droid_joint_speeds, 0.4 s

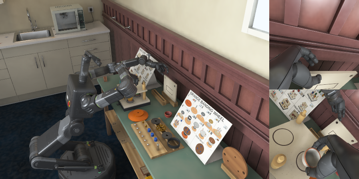R joints 144 35 -97 119 -91 74 -109, 471 -51 188, 0 0 -100, 96 29 0, 49, tips 15 16 125, 23 80 125, 6 79 125, -10 41 64, -22 39 58. L joints 106 15 -66 58 72 -43 68, 780 -33 227, 17 -81 -57, -99 -14 -9, 31, tips 15 -23 124, 24 -70 125, 6 -70 125, -10 -40 66, -21 -39 59. Torso joints 115. Base. Camera -83 -1591 1120, 30 81 -51, 93 -37 -4

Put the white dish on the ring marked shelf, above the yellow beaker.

[0.01, -0.01, -0.02, 0.01, -0.01, -0.02, 0.02, 0.52, 0.000, 0.000, 0.000, 0.000, 0.000, 0.000, 0.000, 0.000, 0.000, 0.000, 0.000, 0.000, 0.000, -0.001, 0.004, 0.00, 0.00, 0.00, 0.00, 0.00, 0.00, 0.00, 0.67, 0.000, 0.000, 0.000, 0.000, 0.000, 0.000, 0.000, 0.000, 0.000, 0.000, 0.000, 0.000, 0.000, 0.000, 0.000, 0.000, 0.000, 0.000, 0.000]
